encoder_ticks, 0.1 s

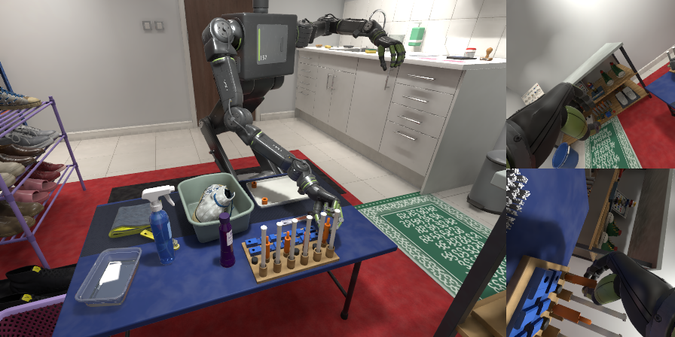R joints 25 6 -35 45 -67 -27 29, 621 -212 83, 56 -66 -50, 76 65 0, 12, tips 15 33 124, 24 61 126, 6 59 125, -10 41 58, -22 41 53. L joints 73 113 -75 121 119 -29 -28, 394 412 499, 36 -14 -92, -85 35 -39, 30, tips 15 -24 124, 21 -69 126, 4 -70 125, -13 -71 121, -27 -72 110. Torso joints 307. Base. Camera 980 -777 631, -70 54 -47, 61 79 0
2337,2116,1653,2557,1283,1742,2383,12,15,33,124,24,61,126,6,59,125,-10,41,58,-22,41,53,2879,3332,1199,3426,3400,1721,1733,30,15,-24,124,21,-69,126,4,-70,125,-13,-71,121,-27,-72,110,307,0,0,2048

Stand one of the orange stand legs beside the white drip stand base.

2303,2133,1668,2660,1384,1722,2254,0,16,40,122,23,56,124,6,57,124,-10,42,57,-21,41,53,2879,3332,1198,3426,3400,1721,1732,31,15,-24,124,21,-70,126,4,-70,126,-13,-71,121,-27,-72,110,307,0,0,2048
